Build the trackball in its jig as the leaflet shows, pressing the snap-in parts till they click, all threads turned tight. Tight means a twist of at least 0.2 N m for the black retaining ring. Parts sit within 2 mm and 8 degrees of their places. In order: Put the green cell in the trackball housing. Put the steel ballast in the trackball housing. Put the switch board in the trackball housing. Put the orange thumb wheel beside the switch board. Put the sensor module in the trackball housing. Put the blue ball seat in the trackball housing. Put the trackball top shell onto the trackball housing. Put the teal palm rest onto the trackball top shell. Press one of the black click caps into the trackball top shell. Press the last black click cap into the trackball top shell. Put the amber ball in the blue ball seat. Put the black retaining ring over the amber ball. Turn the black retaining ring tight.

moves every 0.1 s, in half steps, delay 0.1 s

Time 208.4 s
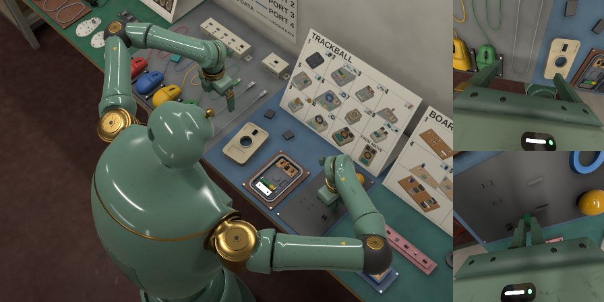C558 R542883432500600499580501560011e551808363 L455853517500600500567500426110e386794536

R498492499
R498484499
R500468500
R498454499500502500500
R490450505500510500500
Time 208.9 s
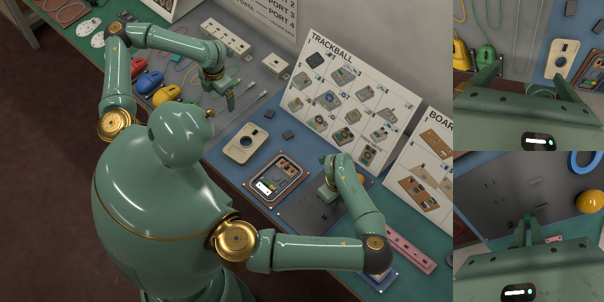C558 R542880432500600499580501560011e551807362 L455853517500600500567500426110e386794536

R478454513500524500500
R461468524500544500500
R446486531500560500500
R436496536500570500500
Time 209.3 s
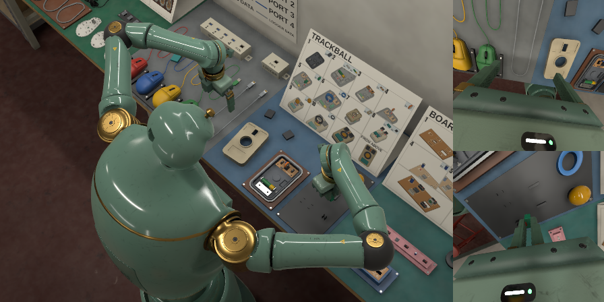C558 R537870435500600500590500544011e551803365 L455853517500600500567500426110e386794536

R435498538500574500500
R432498539500576500500
R432500539500576500500
R432500539502576501500
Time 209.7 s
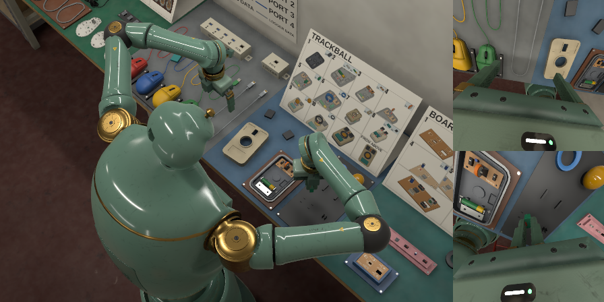C558 R523870443500600499600500491011e551807377 L455853517500600500567500426110e386794536

R432500539502576501500
R440506535500568500500
R451514529500556500500
R465524519500538500500
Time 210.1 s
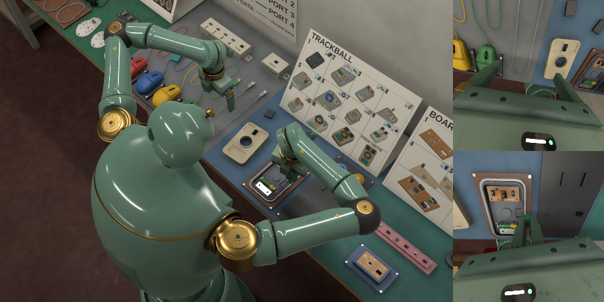C558 R509870451500600499581499441011e548813391 L455853517500600500567500426110e386794536

R481530510502520501500
R493528502502508501500
R498520499
R500510500
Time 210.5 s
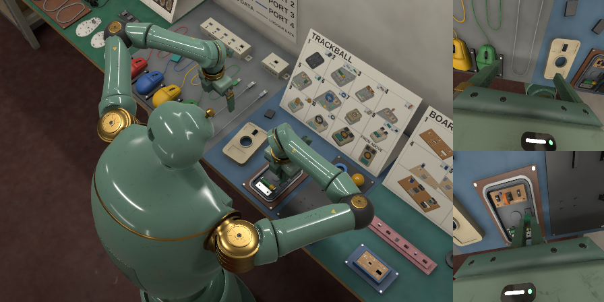C558 R504876454499600499568499427011e546818395 L455853517500600500567500426110e386794536

hold
hold
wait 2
R501500498
hold
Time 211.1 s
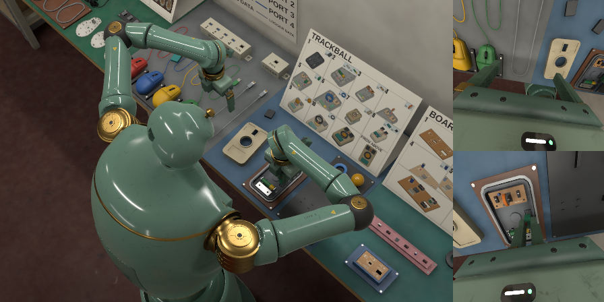C558 R504878454500600499568500427011e546819395 L455853517500600500567500426110e386794536

R501504498
R503506499
R500514500
R500518500
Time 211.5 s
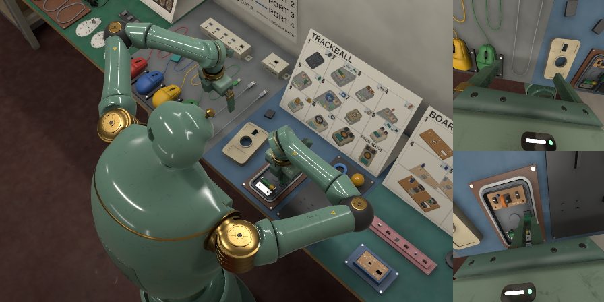C558 R505879454500600499568500427011e546820395 L455853517500600500567500426110e386794536

R500516500
R500510500
R498504499500502500500
R498504499
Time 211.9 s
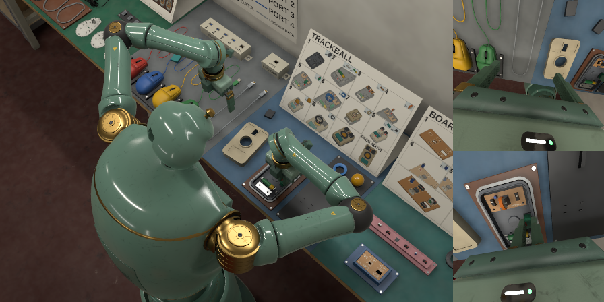C558 R504882454500600499568499427011e546821395 L455853517500600500567500426110e386794536

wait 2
R498508499
R500514500
R501518498
R499522497
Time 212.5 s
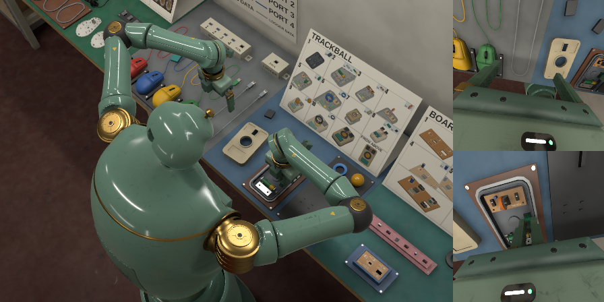C558 R504882454500600499567499426011e546822395 L455853516500600500567500426110e386794536

hold
R498520499
R498512499
R499502497
hold
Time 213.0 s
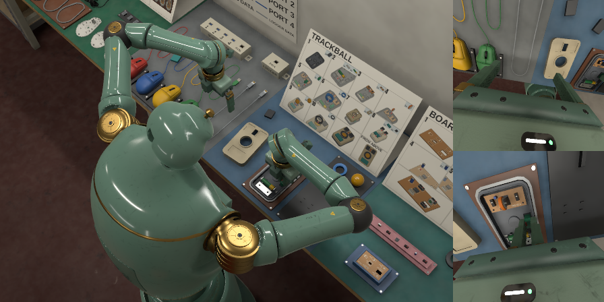C558 R504882454500600499567499426011e546822395 L455853516500600500567500426110e386794536

hold
hold
hold
R498500499500500500510
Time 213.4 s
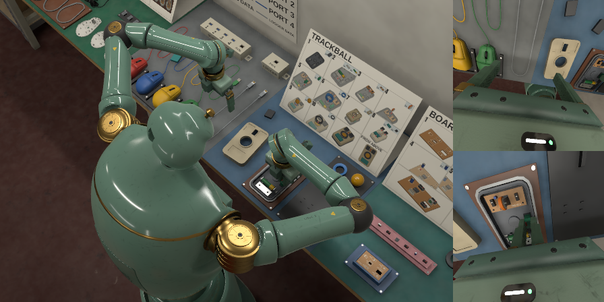C558 R504882454500600499567500426011e546822395 L455853517500600500567500426110e385794536

R498500499500500500509
hold
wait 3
R500496500
R500488500
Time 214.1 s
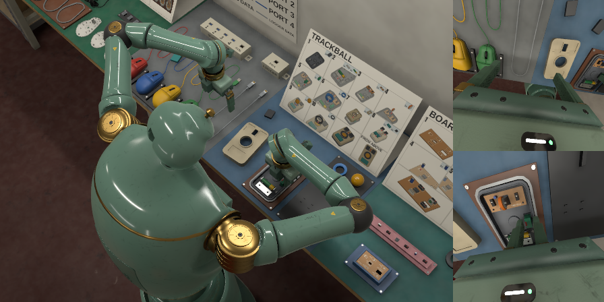C558 R504882454500600499567500426020e546822395 L455853517500600500567500426110e386794536

R501476498500498500500
R504466500
R522462504500492500500
R543466510500484500534
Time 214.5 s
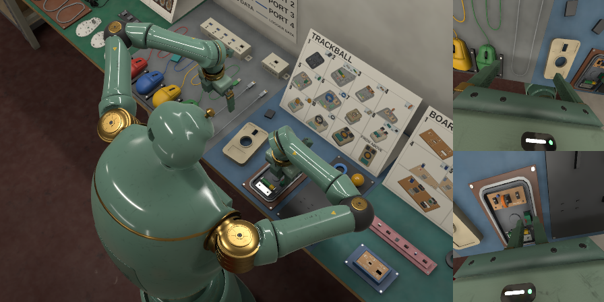C558 R505877454500600499568500427020e547819395 L455853517500600500567500426110e386794536

R571478516500472500500
R593490519500464500500
R605496522501460498500
R611498524501458498500
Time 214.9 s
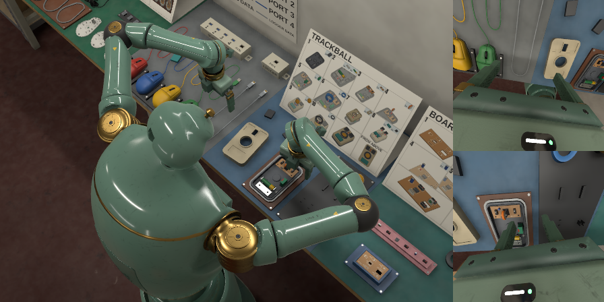C558 R519873457499600499581500441054e548813391 L455853517500600500567500426110e386794536

R609500523501458498500
R603504521501460498500
R581512517501468498500
R555518512501478498500
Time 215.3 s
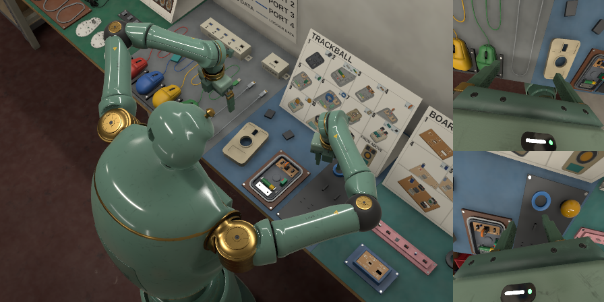C558 R542873462499600499595500468054e549809391 L455853517500600500567500426110e386794536

R530520507501488498500
R510518502
R500510500
hold
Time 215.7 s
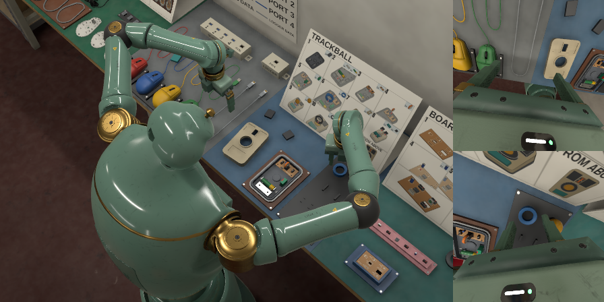C558 R550877464500600500598500479054e548810393 L455853517500600500567500426110e386794536

hold
hold
hold
R497510501
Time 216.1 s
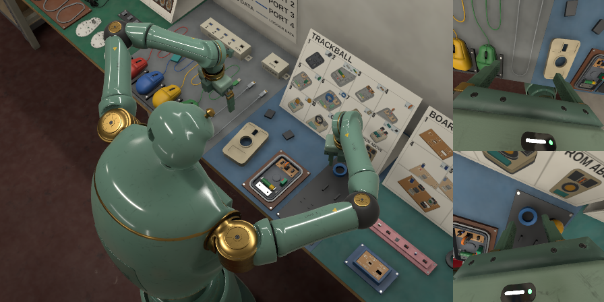C558 R550877464500600500598500479054e548810393 L455853517500600500567500426110e386794536

R497522503
R499528504
R499528504
R499524502
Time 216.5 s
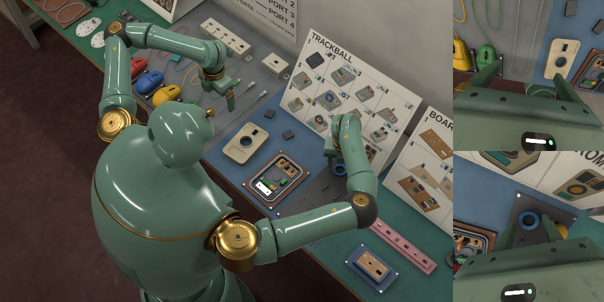C558 R550882465500600500598500478054e548813394 L455853517500600500567500426110e386794536

R498516499
R500506500
hold
hold
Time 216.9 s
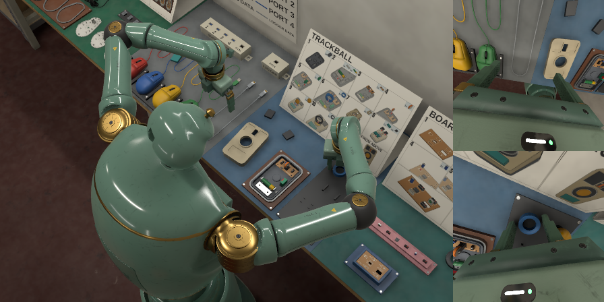C558 R550885465500600500598500478054e547815394 L455853517500600500567500426110e386794536

hold
R498500499499500502460
R498500499499500502460
R500498500500500500460
R501498498501500498490
R501498498500500500490
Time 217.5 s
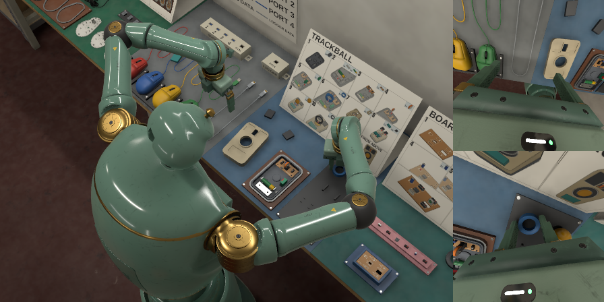C558 R550885465499600499598500478043e547815394 L455853517500600500567500426110e386794536

R498498499500500500490
hold
R500500500
hold
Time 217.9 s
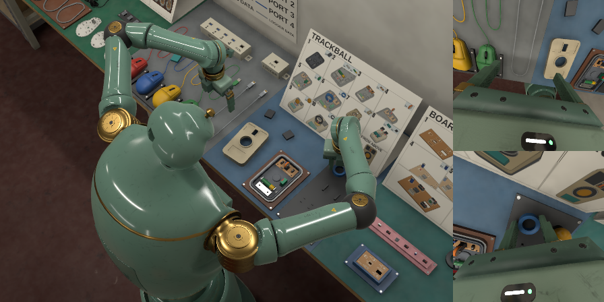C558 R550885465500600499598500478043e547815394 L455853517500600500567500426110e386794536

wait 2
R498492499
R498484499
R501470498
R496456499
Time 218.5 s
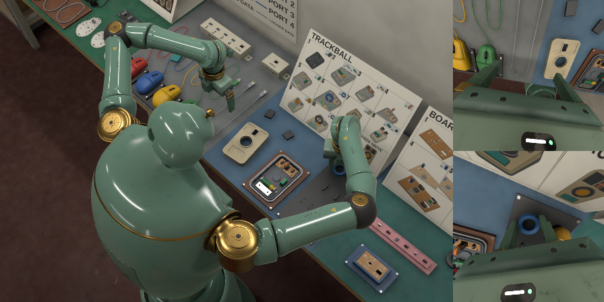C558 R550884465500600499598500478043e547814394 L455853517500600500567500426110e386794536

R484450498
R467454496500498500500
R440468495500496500500
R417484493499496502500
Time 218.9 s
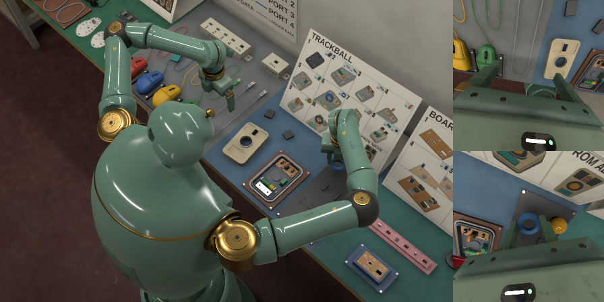C558 R546874465500600500598500479043e548809393 L455853517500600500567500426110e386794536

R403494492499496502500
R396498494499494502500
R392498492499494502500
R392500492499496502500
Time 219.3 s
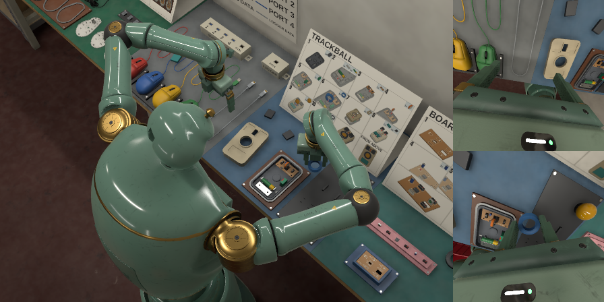C558 R527872463500600500598500483043e548808394 L455853517500600500567500426110e386794536

R396504492500496500500
R407508491500496500500
R432514494501496503500
R456522497
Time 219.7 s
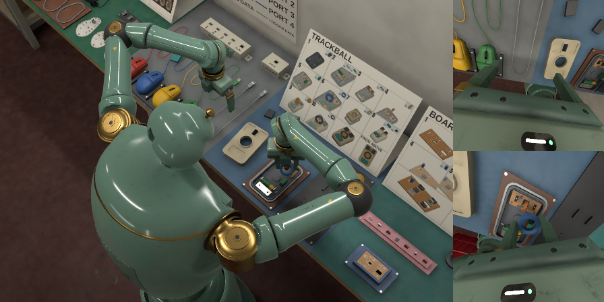C558 R505873461500600500599499486043e545810402 L455853517500600500567500426110e386794536

R479524499
R494518500
hold
hold
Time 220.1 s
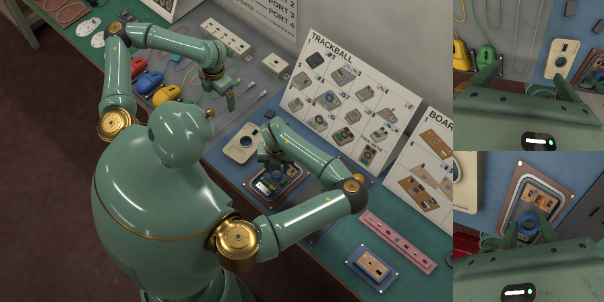C558 R499878461499600500599501487043e543814404 L455853517500600500567500426110e386794536

hold
R500500500
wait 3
R499500497
R499504497498500499500
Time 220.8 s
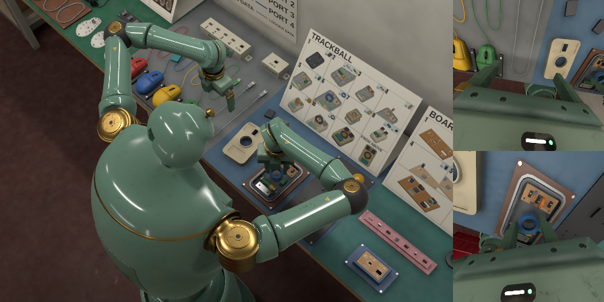C558 R499878461499600500599501487043e543814404 L455853517500600500567500426110e386794536

R501514498
R500522500
R498522499501498498500
R498518499
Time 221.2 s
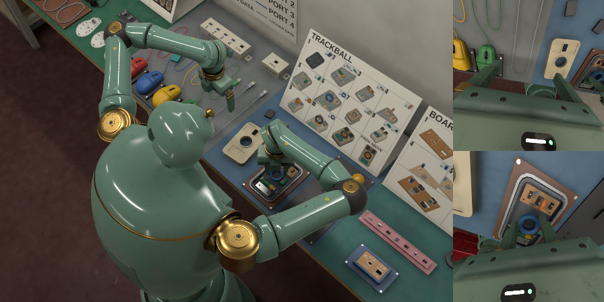C558 R499882461500600499599500487043e543816404 L455853517500600500567500426110e386794536

R498514499
R500510500
hold
hold
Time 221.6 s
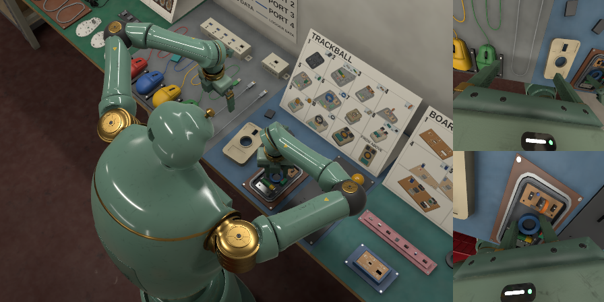C558 R499884461500600499599500488043e543817405 L455853517500600500567500426110e386794536

hold
R501502498500500500510
R501502498500500500505
hold
hold
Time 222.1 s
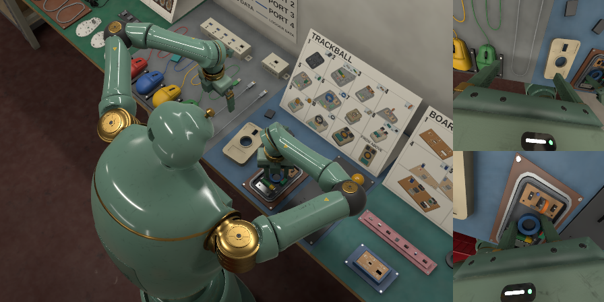C558 R499885461500600499599500488048e543818405 L455853517500600500567500426110e386794536

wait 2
R500494500 L509508488500498500496
R500486500 L520520473500496500500
R500476500 L538536454500492500500
R501464498 L553550437500488500500
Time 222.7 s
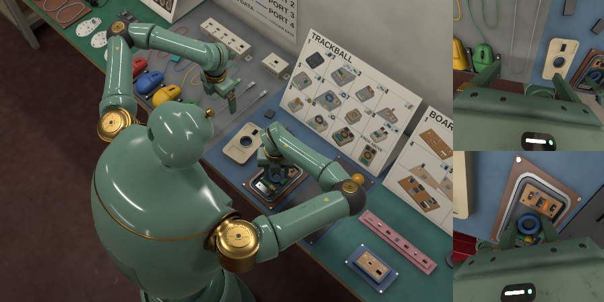C558 R499883461500600499599500488048e543817404 L457855514500600500568500427106e389794537

R508456495 L562558429500488500500
R521454491 L563560427500488500500
R542460484 L551558438500490500500
R562468476 L536554454499492497500
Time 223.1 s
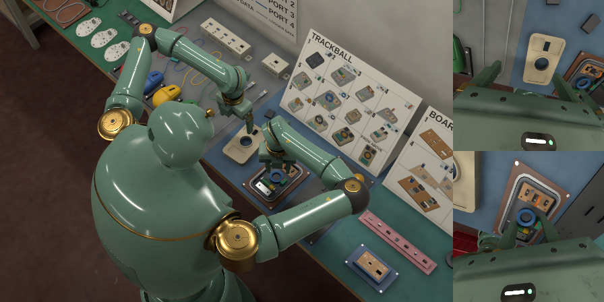C558 R501875460500600499599500488048e544811403 L470867500499600500574501433106e409797535

R578476469 L520540475
R587480466 L508524490
R592480466 L501510496
R592480466
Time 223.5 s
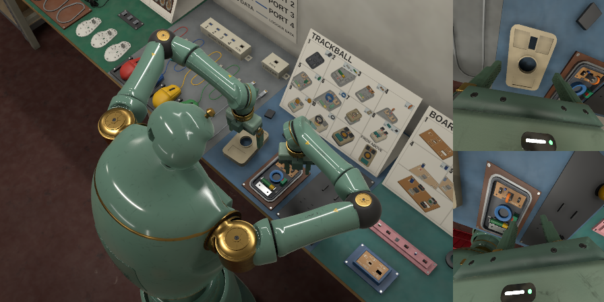C558 R518869454500600499599500488048e549806389 L475876494500600500577500436106e418803533

R592480466 L500500500
R590482465
R585482467
R577484471
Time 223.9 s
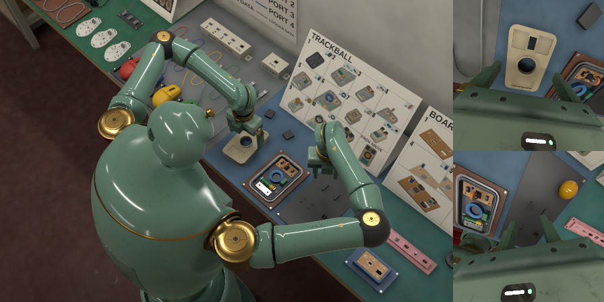C558 R538865447499600500599501488048e551803376 L475877494500600500577500436106e418803533

R557486478
R535492485499502497500
R517496494
R505498498501500498500
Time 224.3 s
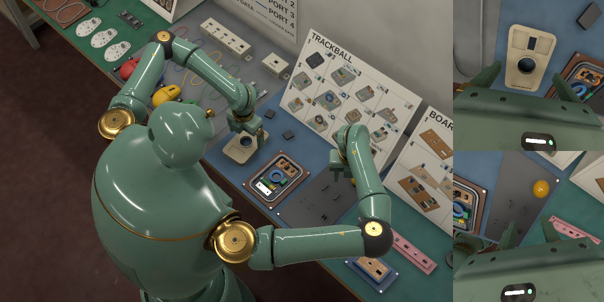C558 R551862442500600500599500487048e551801370 L475877494500600500577500436106e418803533

hold
hold
L496508500
L493518502502500501500
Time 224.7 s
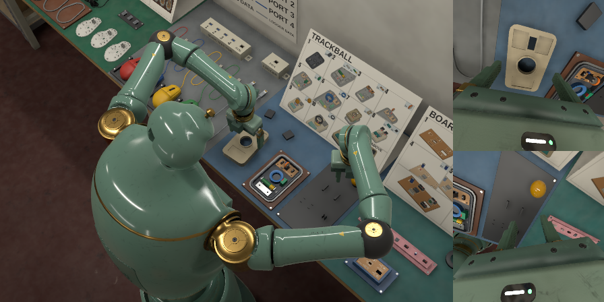C558 R551862442500600500599500487048e551801370 L475877494500600500577500436106e418803533

L494524500
L496524499
L498524499
L497524501
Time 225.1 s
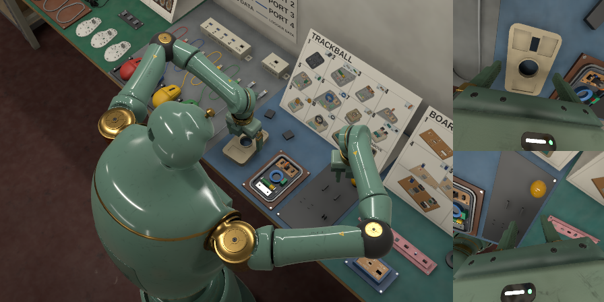C558 R551862442500600500599500487048e551801370 L474882494500600501577501436106e418806533

L498520499
L498516499
L500508500
hold
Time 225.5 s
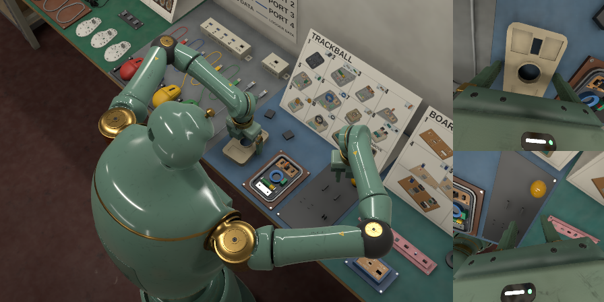C558 R551862442500600500599500487048e551801370 L474886494500600501577501436106e418809533

hold
hold
L498500499500500500460
L498500499500500500460
L498498499500500500460
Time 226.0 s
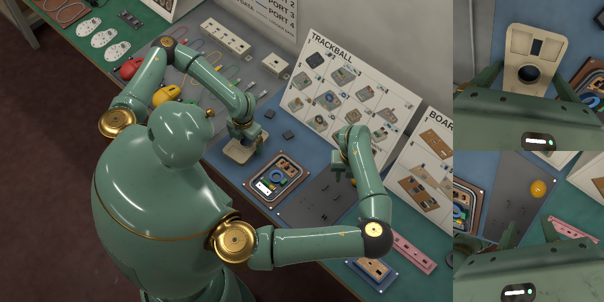C558 R551862442500600500599500487048e551801370 L474887494500600501577501436101e418809533

L500498500500500500490
L500498500500500500490
L501500498500500500490
hold
L498498499
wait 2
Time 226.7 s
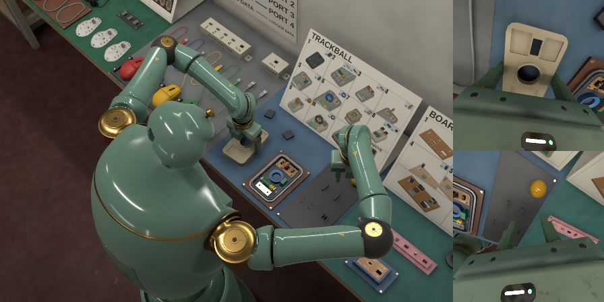C558 R551862442500600500599500487048e551801370 L474887494500600501577501436091e418809533

hold
L500492500
L500484500
L498466499
L499450497
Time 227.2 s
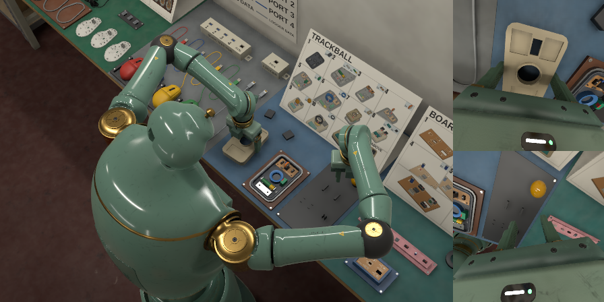C558 R551862442500600500599500487048e551801370 L474884494500600501577501436091e418808533

L503442491
L511444481
L529460457500504500500
L543476435500508500500
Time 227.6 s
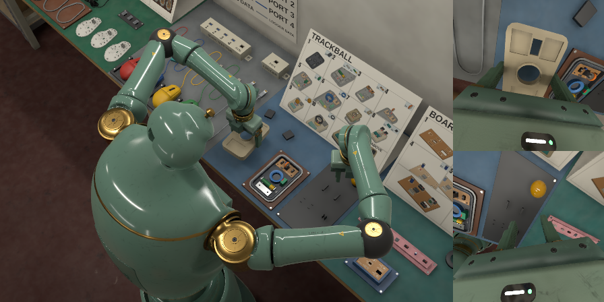C558 R551862442500600500599500487048e551801370 L476873491500600501577500436091e419800533

L554490418500508500500
L559496409500508500500
L559500404500510500500e587508438
L557504410499510497500
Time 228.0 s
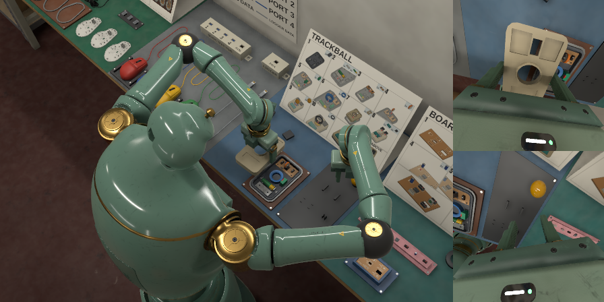C558 R551862442500600500599500487048e551801370 L489871474499600501572502431091e436797523

L545512429499506497500
L531518450499504497500
L516522474
L505518493
